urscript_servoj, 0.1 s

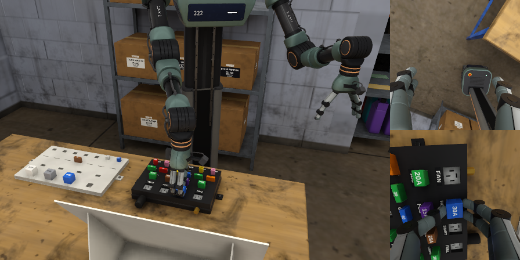R joints 42 -2 34 -3 -74 28, 622 -221 47, 5 -3 -100, 90 -44 5, 24, tips 0 -22 145, 12 20 146, -12 20 146. L joints 22 20 93 21 -115 91, 512 353 203, 0 0 -100, 0 -100 0, 126, tips 0 75 145, 12 -74 147, -12 -74 147. Torso joints 916. Base. Camera 1380 -331 678, -86 17 -48, 19 98 1
servoj([0.7409, -0.0363, 0.5996, -0.0558, -1.2927, 0.4965]) # right
rq_move(206) # right
set_thumb([0.000, -0.022, 0.145]) # right
set_index([0.012, 0.020, 0.146]) # right
set_middle([-0.012, 0.020, 0.146]) # right
servoj([0.3877, 0.3492, 1.6205, 0.3581, -2.0054, 1.5897]) # left
rq_move(0) # left
set_thumb([0.000, 0.075, 0.145]) # left
set_index([0.012, -0.074, 0.147]) # left
set_middle([-0.012, -0.074, 0.147]) # left
set_torso([0.916])
set_base([0.000, 0.000, 0.0000])

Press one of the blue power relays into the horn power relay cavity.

servoj([0.7110, -0.0320, 0.6747, -0.0518, -1.3373, 0.4890]) # right
rq_move(197) # right
set_thumb([0.000, -0.024, 0.145]) # right
set_index([0.012, 0.023, 0.146]) # right
set_middle([-0.012, 0.023, 0.146]) # right
servoj([0.3833, 0.3528, 1.6293, 0.3626, -2.0078, 1.5932]) # left
set_base([0.000, 0.000, 0.0001])
